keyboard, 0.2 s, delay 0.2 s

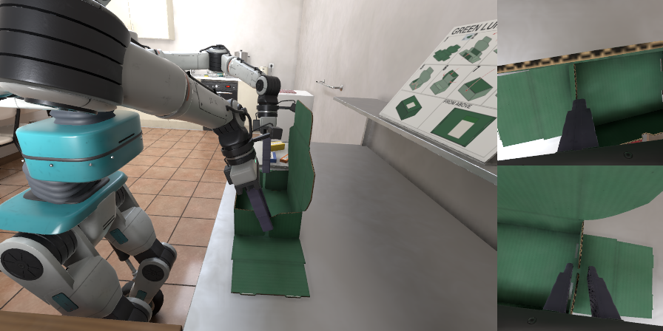R 58 344 481, 38 93 -1, -3 0 -100, 26. L 72 320 730, 3 98 -21, -2 -21 -98, 0. Camera 398, 2 39 92, 100 -5 0

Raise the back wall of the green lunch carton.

R> d4 f15 w2 x6
